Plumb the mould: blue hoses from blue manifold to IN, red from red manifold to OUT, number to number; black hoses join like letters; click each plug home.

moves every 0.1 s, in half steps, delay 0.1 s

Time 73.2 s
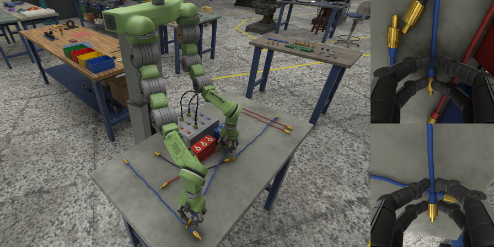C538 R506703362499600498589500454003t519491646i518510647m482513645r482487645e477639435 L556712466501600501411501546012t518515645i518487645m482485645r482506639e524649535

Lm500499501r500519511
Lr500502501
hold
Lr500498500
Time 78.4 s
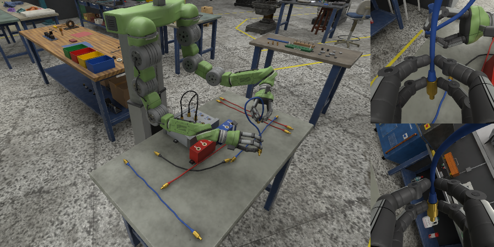C538 R581669431597510480500411455003t519491646i518510647m482513645r482487645e460672489 L591659465473552419404496529003t518509646i518490646m482487645r482513645e544646555

R474442592516502465500 L515468521476498506500
R460442588520504465500 L513466523474498504500
R443444576522508467500 L513466523474498504500
R428442561526510468500 L512464525472498502500
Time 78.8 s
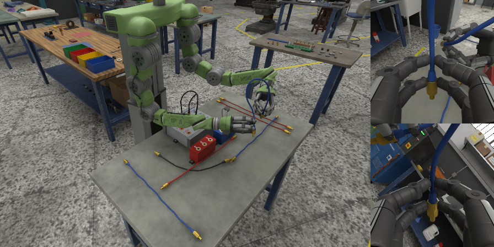C538 R573656451596487476475422442003t519491646i518510647m482513645r482487645e444672500 L595651470472533410404499529003t518509646i518490646m482487645r482513645e544648560

R415444543528514470500 L514464525472498502500
R406448522530518472500 L515466523474498502500
R402452502530520474500 L513468519478498501500
R401456485530522476500 L513470517478498501500
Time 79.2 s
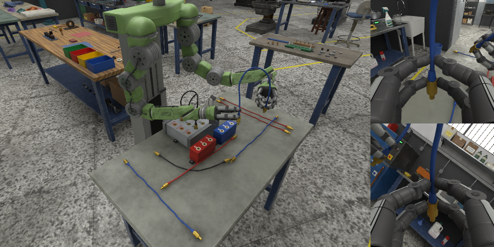C538 R554645456589476461455442432003t519491646i518510647m482513645r482487645e425667505 L598644475474515405404503527003t518509646i518490646m482487645r482513645e545650563

R402460473527524480500 L511472515480498499500
R400466465525526482500 L511474515482498499500
R400468459523528483500 L511474513484498497500
R401472455523530483500 L511474511486498497500
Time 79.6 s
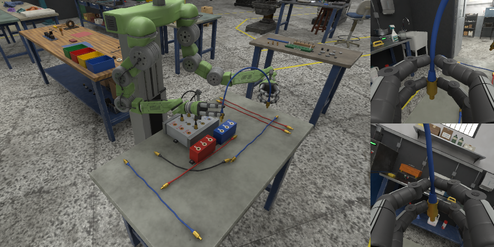C538 R536639450579475444439460432003t519491646i518510647m482513645r482487645e415662508 L600639477475504403404507525003t518509646i518490646m482487645r482513645e545651564

R410474460519528485500 L509476511488498497500
R430482469515522489500 L507478511490498497500
R453488481511514493500 L505484508
R479494491504508496500
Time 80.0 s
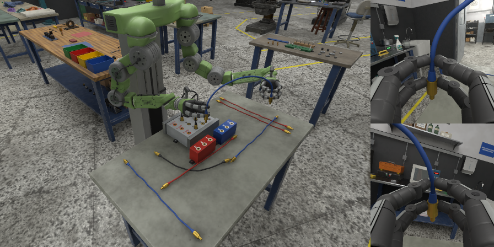C538 R519634442566478428425475439003t519491646i518510647m482513645r482487645e405654513 L603634479476497403403511523003t518509646i518490646m482487645r482513645e546650565

hold
hold
R498498500
hold
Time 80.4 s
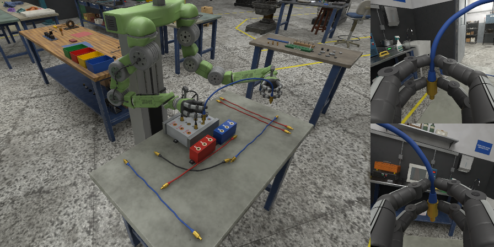C538 R518634441565478427424476440003t519491646i518510647m482513645r482487645e405654512 L603634479476497403403511523003t518509646i518490646m482487645r482513645e547650565

hold
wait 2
R498500500 L498500500
R498500498
L498498500
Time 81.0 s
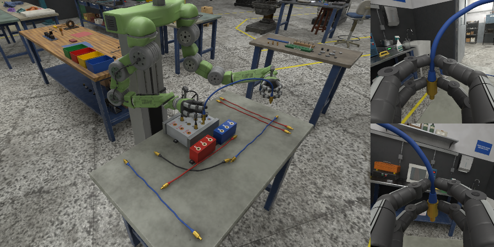C538 R518634441565477427424475440003t519491646i518511647m482513645r482487645e405654513 L603634479476497403403511523003t518509646i518490646m482487645r482513645e546650565

hold
R496500502
hold
B500501499
